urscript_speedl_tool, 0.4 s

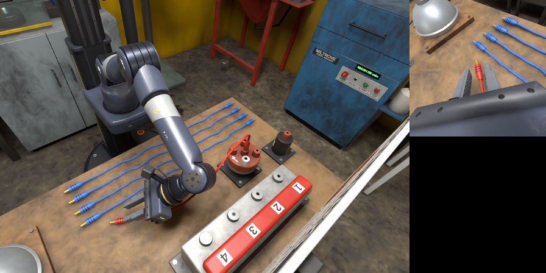R -158 612 266, -80 58 -15, -19 0 98, 28. Base. Camera 661, 5 74 67, 100 -7 0

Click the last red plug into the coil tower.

speedl(in_tool([-0.024, -0.005, 0.073, 0.01, -0.02, -0.01]), a=5)
rq_move(190)
set_base([0.000, 0.000, 0.000])
